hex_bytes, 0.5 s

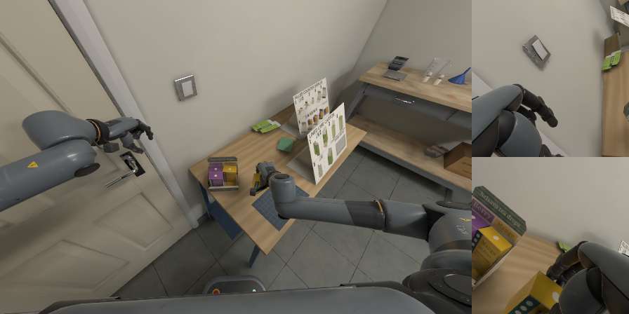R 112 585 397, -2 97 24, -10 -24 97, 37, tips 17 17 123, 26 71 125, 6 72 125, -15 73 121. L -313 366 390, 6 97 24, -19 25 -95, 24, tips 17 -19 124, 26 -74 125, 6 -44 75, -13 -41 67. Base. Camera 739, 0 75 66, 100 0 0

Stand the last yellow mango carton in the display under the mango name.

DB0A137067BA7C38BDC3F800800800800800800800800800800800800800800800800800800C0F800800800800800800800800800800800800800800800
